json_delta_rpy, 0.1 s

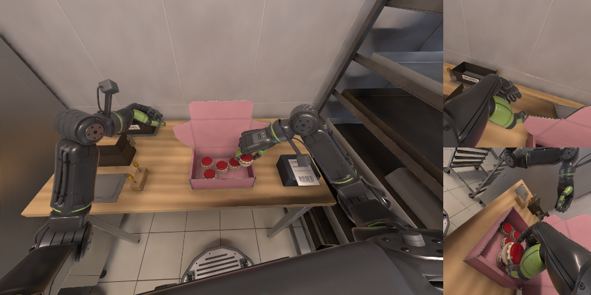R 397 -160 134, 24 6 -97, 9 99 8, 30, tips 14 14 124, 15 75 125, 6 44 65, -10 41 58, -22 41 53. L 546 119 230, 25 -73 -64, -95 -33 0, 28, tips 15 -25 124, 21 -69 125, 4 -68 125, -12 -69 122, -28 -71 109. Base. Head -11 49. Camera 100 -16 555, 65 -12 -75, -19 -98 0

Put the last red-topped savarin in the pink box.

{"right": {"position": {"x": 0.1, "y": 8.0, "z": -15.9}, "rotation": {"roll": -0.8, "pitch": 0.0, "yaw": -0.4}, "grip": 0.16}, "left": {"position": {"x": 0.1, "y": 0.6, "z": -0.1}}}
